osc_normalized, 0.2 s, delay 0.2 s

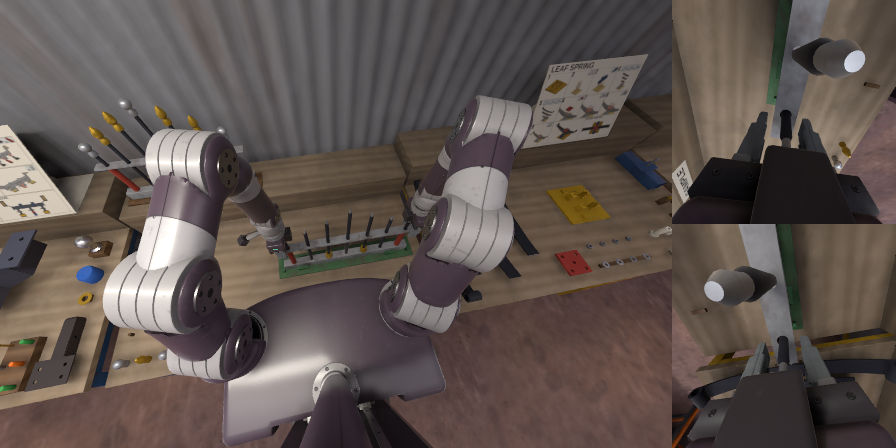R 331 -346 189, -1 0 -100, 100 -2 -1, 46. L 338 106 189, 0 0 -100, -100 2 0, 46. Base. Camera 7 -14 906, 48 -9 -87, -19 -98 0

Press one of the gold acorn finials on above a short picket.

[-0.015, 0.013, 0.187, 0.000, 0.000, 0.000, 0.02, -0.021, 0.004, 0.192, 0.000, 0.000, 0.000, 0.02, 0.000, 0.000, 0.000]
